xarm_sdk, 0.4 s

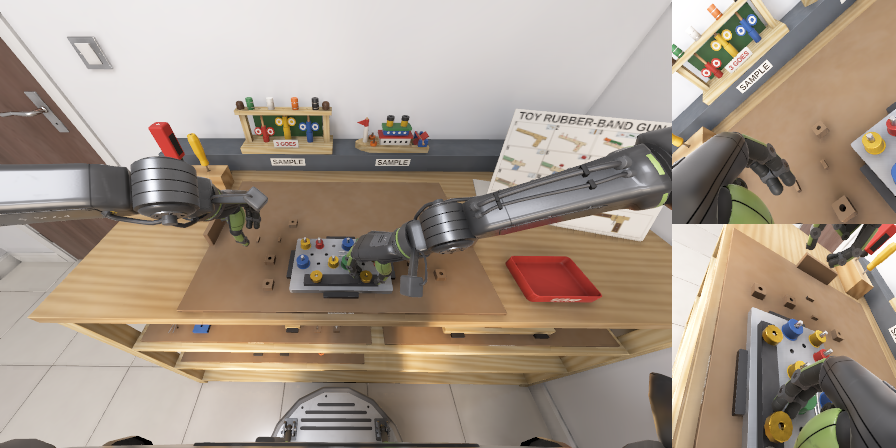R 368 -69 51, 1 -3 -100, 47 88 -2, 32, tips 14 23 125, 24 70 126, 7 71 125, -10 40 66, -21 39 59. L 430 192 127, 0 1 -100, -100 6 0, 34, tips 16 -22 124, 24 -71 125, 6 -71 125, -10 -40 66, -21 -39 59. Base. Head 0 46. Camera 103 0 493, 69 0 -72, 0 -100 0
right.set_servo_cartesian([367.6, -69.3, 51.4, -178.9, 1.2, 152.0])
right.set_gripper_position(283)
right.move_thumb(14.4, 23.2, 124.6)
right.move_index(23.6, 69.7, 125.6)
right.move_middle(6.6, 70.6, 125.3)
right.move_ring(-9.6, 39.8, 65.6)
right.move_little(-21.1, 39.2, 59.2)
left.set_servo_cartesian([430.4, 192.0, 126.7, 179.8, 0.5, -93.2])
left.set_gripper_position(301)
left.move_thumb(15.6, -22.3, 124.2)
left.move_index(23.6, -71.4, 125.0)
left.move_middle(6.2, -71.2, 124.8)
left.move_ring(-9.7, -40.4, 65.7)
left.move_little(-21.0, -39.0, 59.3)
base.move(0.0, 0.0, 0.0)
head.move(0.1, 45.9)

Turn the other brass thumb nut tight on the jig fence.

right.set_servo_cartesian([370.3, -69.0, 51.5, -178.9, 1.4, 169.9])
right.set_gripper_position(284)
right.move_thumb(14.5, 23.0, 124.6)
right.move_index(23.8, 69.7, 125.7)
right.move_middle(6.6, 70.9, 125.3)
right.move_ring(-10.2, 40.2, 65.3)
right.move_little(-20.8, 39.2, 59.1)
left.set_servo_cartesian([430.2, 193.2, 127.1, 179.9, 0.5, -93.2])
left.set_gripper_position(299)
left.move_thumb(15.4, -22.5, 124.2)
left.move_index(23.6, -71.7, 125.0)
left.move_middle(6.1, -71.5, 124.9)
left.move_little(-21.6, -39.1, 58.9)
base.move(0.0, 0.1, 0.0)
